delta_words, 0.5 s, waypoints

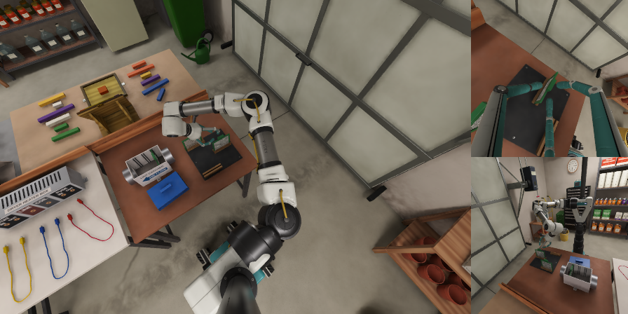R -119 905 578, 49 78 38, 63 -1 -78, 36, tips 0 -24 200, 21 12 199, -21 12 199. Camera 1888, 0 90 44, 100 0 0

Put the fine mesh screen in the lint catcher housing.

R right 34 down 14 away 11 cw 5 tipleft 2 open 1t500500500i500499500m500500500
